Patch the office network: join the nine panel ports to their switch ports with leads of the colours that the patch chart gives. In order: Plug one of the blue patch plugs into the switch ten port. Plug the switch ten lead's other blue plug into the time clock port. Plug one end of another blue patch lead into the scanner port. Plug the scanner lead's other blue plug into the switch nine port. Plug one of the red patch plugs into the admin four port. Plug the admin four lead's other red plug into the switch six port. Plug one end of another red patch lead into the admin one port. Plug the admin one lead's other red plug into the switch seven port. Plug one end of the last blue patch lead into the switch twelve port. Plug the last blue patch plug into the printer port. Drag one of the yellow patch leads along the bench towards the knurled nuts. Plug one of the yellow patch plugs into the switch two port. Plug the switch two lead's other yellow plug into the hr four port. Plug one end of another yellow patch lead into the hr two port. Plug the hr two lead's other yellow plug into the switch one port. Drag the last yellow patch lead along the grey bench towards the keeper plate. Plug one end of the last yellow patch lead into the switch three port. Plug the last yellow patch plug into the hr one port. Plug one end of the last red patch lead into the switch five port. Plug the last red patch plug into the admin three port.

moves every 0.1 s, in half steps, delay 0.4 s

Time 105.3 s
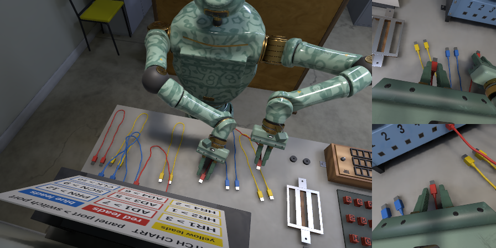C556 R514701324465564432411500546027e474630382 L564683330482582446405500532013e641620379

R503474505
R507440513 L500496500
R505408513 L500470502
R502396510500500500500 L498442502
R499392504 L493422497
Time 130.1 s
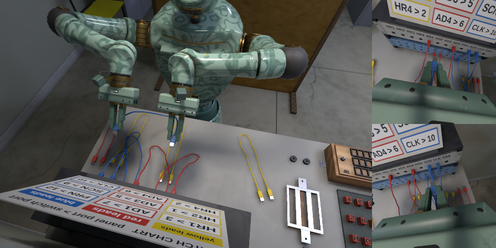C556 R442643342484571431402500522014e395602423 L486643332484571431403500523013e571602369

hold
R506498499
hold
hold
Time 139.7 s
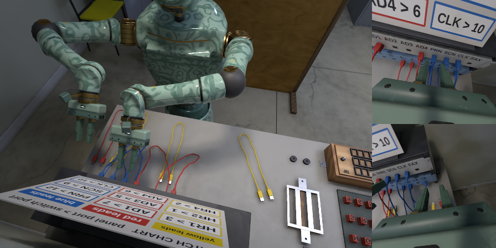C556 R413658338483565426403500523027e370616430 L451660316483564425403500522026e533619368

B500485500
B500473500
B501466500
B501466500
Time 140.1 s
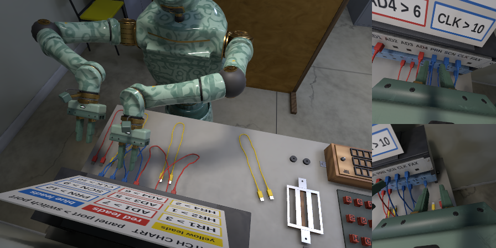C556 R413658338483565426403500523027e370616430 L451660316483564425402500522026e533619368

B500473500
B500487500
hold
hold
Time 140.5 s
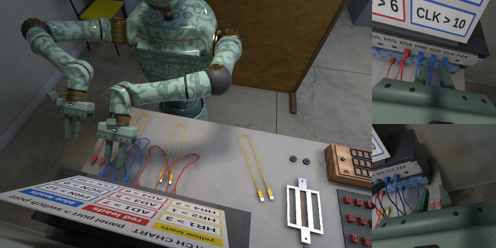C556 R400658341483565426403500523027e360616432 L439660318483564425403500522026e523619370

hold
hold
hold
hold
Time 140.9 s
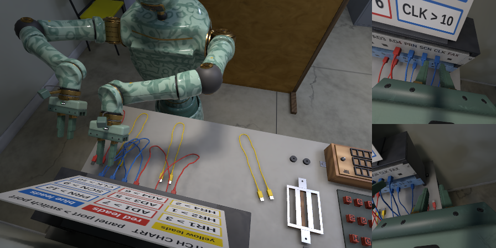C556 R396658342483565426403500523027e353616434 L435660319483564425402500522026e516619372

hold
hold
L526498504
L555498506
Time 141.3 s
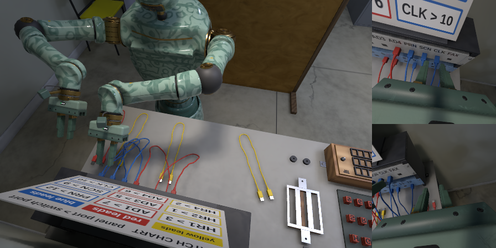C556 R396658342483565426403500523027e353616434 L434660319483564425402500522026e516619372

L577496505
L590498506
L596498507
L598498506
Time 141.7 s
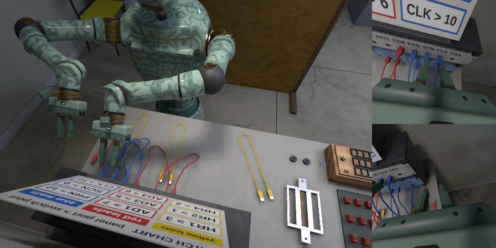C556 R396658342483565426403500523027e353616434 L438660320483564425402500522026e518619371

L598498508
L598498508
L596498507
L590498506
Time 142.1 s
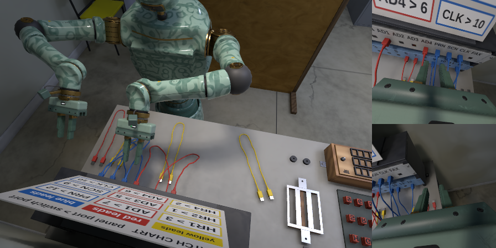C556 R396658342483565426403500523027e353616434 L458659321483564425403500522026e537617370

L573498506e569504525
L550498505e548502520
L525498502e523498511
hold
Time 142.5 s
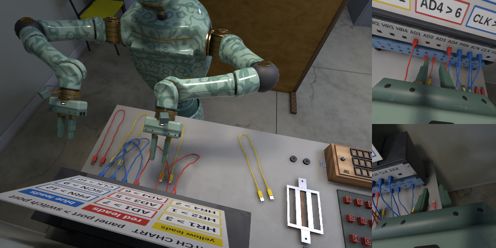C556 R396658342483565426403500523027e353616434 L479659322483564425403500522026e558618373

hold
hold
hold
R504496499498500499500
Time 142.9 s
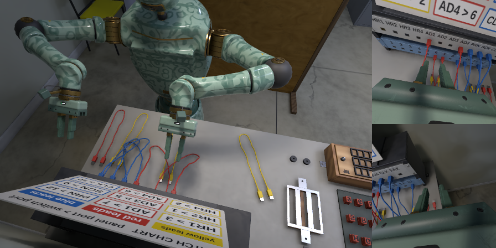C556 R396658342483565426403500523027e353616434 L488658322483564425403500522026e569619377

R511490495495498497500
R520484489490494494500
R531476485485492489500e500498500
R543466480480488484500e504492499
R557456479477484481500e506488499
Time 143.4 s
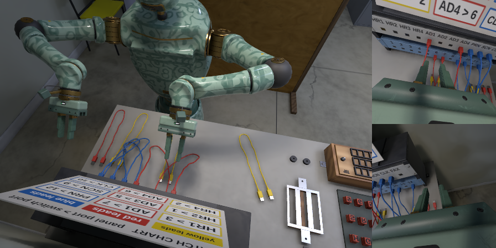C556 R397658341483564425403501523027e353616434 L488658322483564425402500522026e569619377

R569448480475480479500e505490497
R582438483470474476500e505496495
R595430493469466474500e507494494
R606426506471460474500e507494494 L500500502
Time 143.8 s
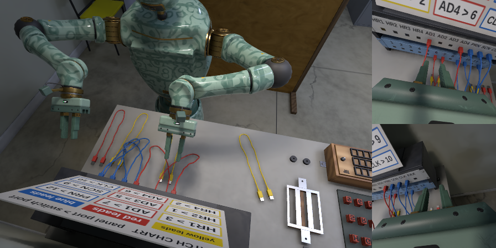C556 R405652337495555417402513514027e354615433 L488658322483564425402500522026e569619377

R616422521471454474500e507494494
R624424539474446475500e507494494
R629430563479438478500e509490494
R628440585484432483500e511488493
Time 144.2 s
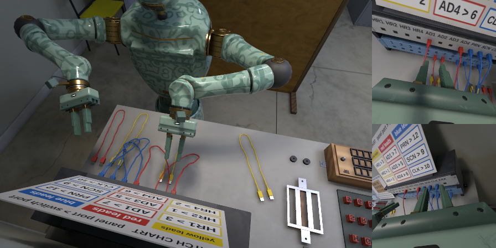C556 R424638334523536409406531488027e356613432 L488658322483564425402500522026e569619377

R621456607488428491500e513488493
R615478623490426500500
R603500636494424512500e517492484
R584524643499424521500e518492481
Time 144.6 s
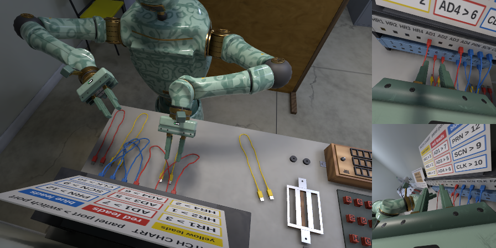C556 R452623345563514424426540446027e358611430 L488658322483564425402500522026e569619377

R560550642501428533500e520490481
R531568633504436542500e522492481
R505582618504446552500e517494484
R482590599503454559500e521492483
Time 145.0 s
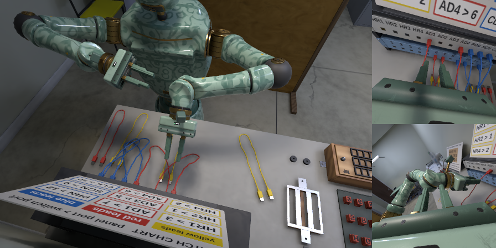C556 R475620372593515468464535413027e361608428 L488658322483564425402500522026e569619377

R463590572502466563500e523488484
R450584549498476564500e523490484
R441574528494484565500e521494483
R437562512492492561500e524488486
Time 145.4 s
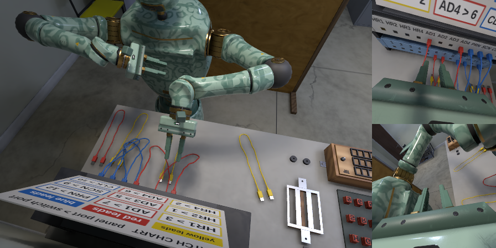C556 R480636399588547510494531405027e365606425 L488659322483564425402500522026e569619377

R438550500488500556500e520488489
R442538491485506551500e516492490
R447526484486508544500e519490492
R452518480486510538500e517492492
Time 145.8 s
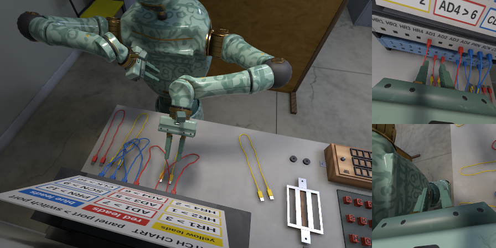C556 R469654408554581520495527404027e369604421 L488658322483564425402500522026e569619377

R461510482485512532500e515494493
R470504484487510525500e513492495
R478502487490508519500e511494495
R486500491493506512500e507498496
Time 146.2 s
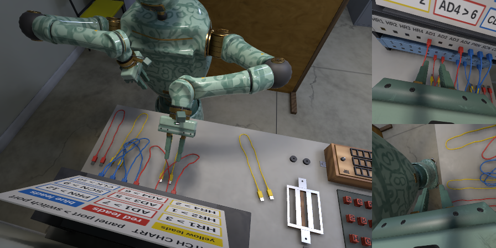C556 R456661406523597510483514402027e373603419 L488659322483564425402500522026e569619377

R491500496496504507500e503500497
hold
hold
R500504502
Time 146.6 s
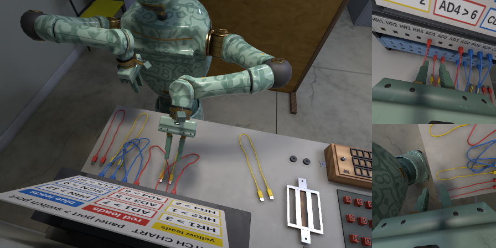C556 R450662402507600500474502403027e375602418 L488658322483564425402500522026e569619377

R500528502
R500556502
R500580502
R502592501
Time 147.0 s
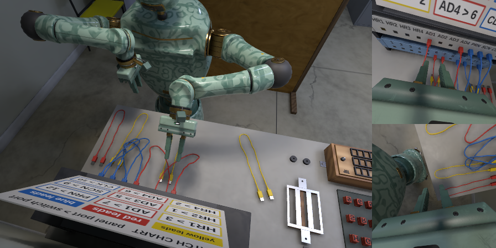C556 R450662402505600499473500404027e376602418 L488658322483564425402500522026e569619377

R502582501
R500564502
R499540502
R500520502
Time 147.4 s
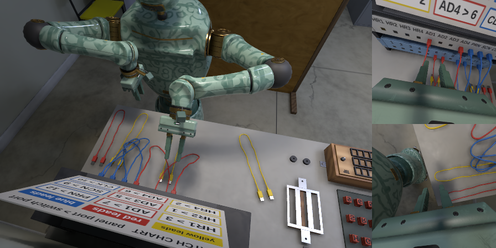C556 R450677402505600499473500404027e376607414 L488658322483564425402500522026e569619377

R500508500
hold
hold
R500498502
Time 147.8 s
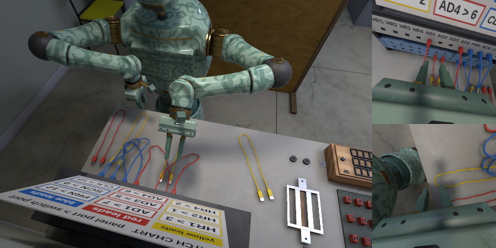C556 R450689402505600499473500404027e377615410 L488658322483564425402500522026e569619377

R500502502
R500520500
R500538498
R499540496
R500532498
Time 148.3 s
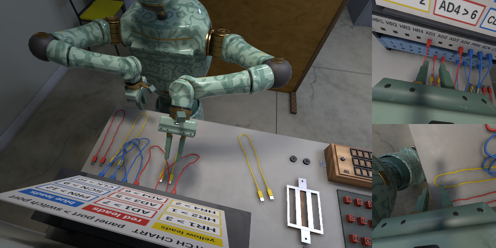C556 R450690402505600499473500404027e377616409 L488658322483564425402500522026e569619377

R500526500
R500522502
R500518502
R500514500
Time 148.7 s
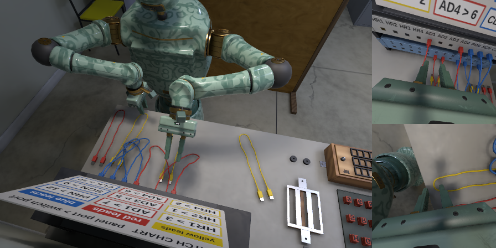C556 R449698401505600499473500404027e377620408 L488659322483564425402500522026e569619377

R500510500
R500508502
hold
R500502500500500500473
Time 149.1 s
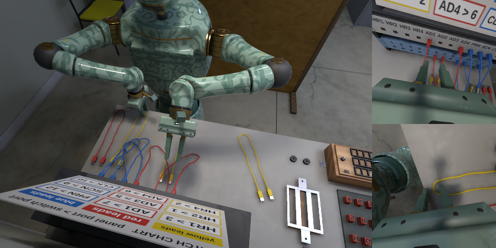C556 R449702401505600499474500404027e378623406 L488658322483564425402500522026e569619377

hold
hold
R500500500
hold
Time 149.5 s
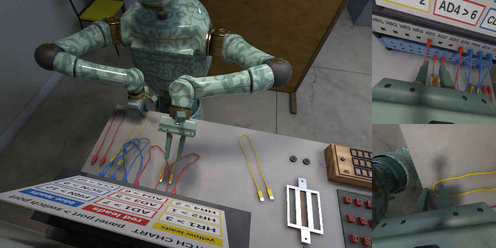C556 R449704401505600498474500404027e378624406 L488658322483564425402500522026e569619377

hold
hold
hold
hold
R500496500
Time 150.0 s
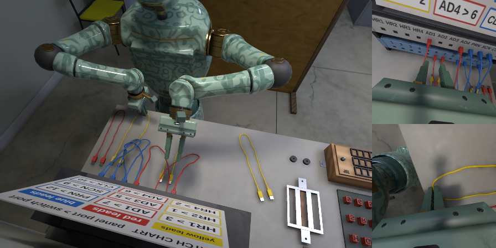C556 R449704401505600499474500404003e378624406 L488658322483564425402500522026e569619377

R500490500
R500482500
R500474502
R501462504
R501454504
R501442504
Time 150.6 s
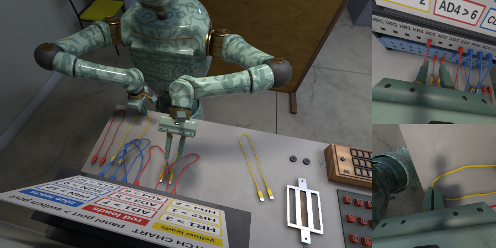C556 R449703401505600499474500404003e378624406 L488658322483564425402500522026e569619377

R501434506
R502424508
R502416510
R502410510
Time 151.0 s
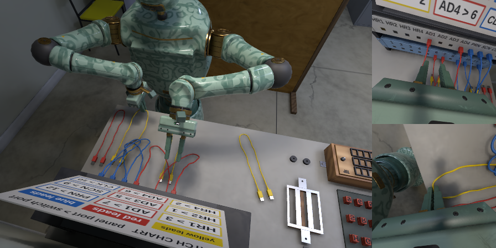C556 R450695401505600498473500404003e377619408 L488658322483564425402500522026e569619377

R501408506
R500410500
R498416492500498500500
R494424483
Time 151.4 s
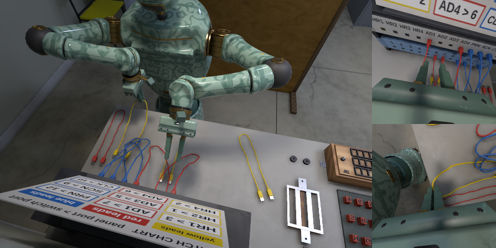C556 R450678402505600498473500404003e376610413 L488658322483564425402500522026e569619377

R492432475
R490440467
R487446462
R486450456
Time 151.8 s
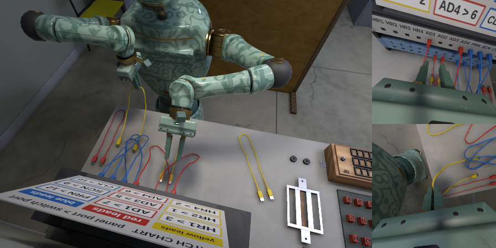C556 R450658402505600498474500404003e375601419 L488658322483564425402500522026e569619377

R486454456e513476511
R486456458498498500500
R487456462
R488458468498498500500
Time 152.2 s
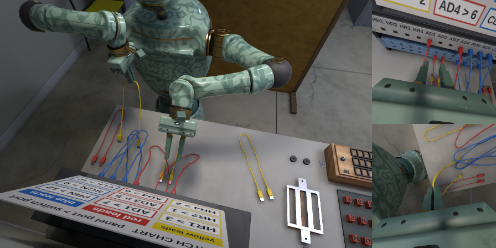C556 R447645395505600499474501403003e376595422 L488658322483564425402500522026e569619377

R492460475
R494462483498498500500
R495466489500496500500
R499470494
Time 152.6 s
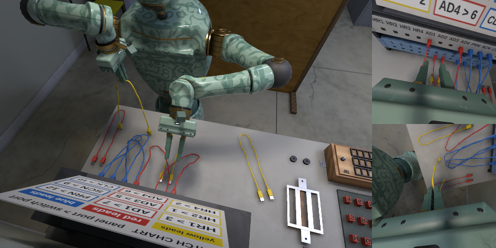C556 R444635386505600499474500403003e379591424 L488658322483564425402500522026e569619377

R500472498
R500478502
R500486502498498500500
R500490500
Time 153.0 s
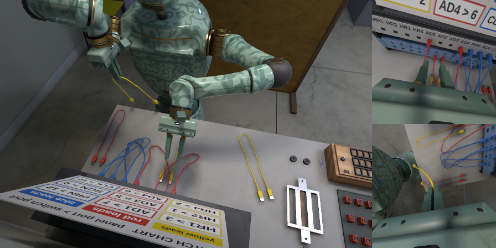C556 R443626381505600499477500403003e383588425 L488658322483564425402500522026e569619377

hold
R500498502
hold
hold
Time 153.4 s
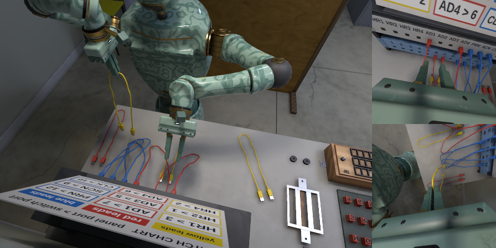C556 R443622381505600498477500403003e384585426 L488658322483564425402500522026e569619377

hold
hold
hold
hold
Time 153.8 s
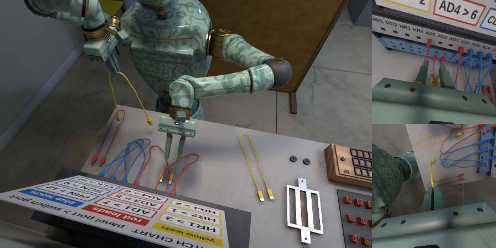C556 R443621381505600498478499403003e385585426 L488658322483564425402500522026e569619377

hold
hold
hold
hold
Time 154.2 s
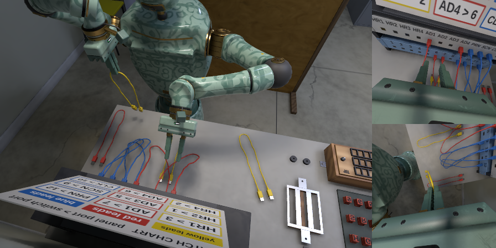C556 R443621381505600498478499403003e385585426 L488658322483564425402500522026e569619377

hold
hold
hold
hold
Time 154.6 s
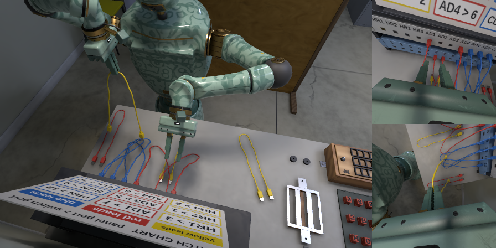C556 R443621381505600498478499403003e385585426 L488658322483564425402500522026e569619377

hold
hold
hold
hold
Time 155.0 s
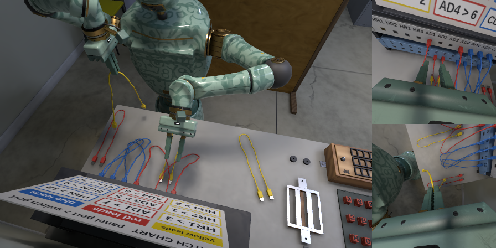C556 R443621381505600498478499403003e385585426 L488658322483564425402500522026e569619377

hold
hold
hold
hold
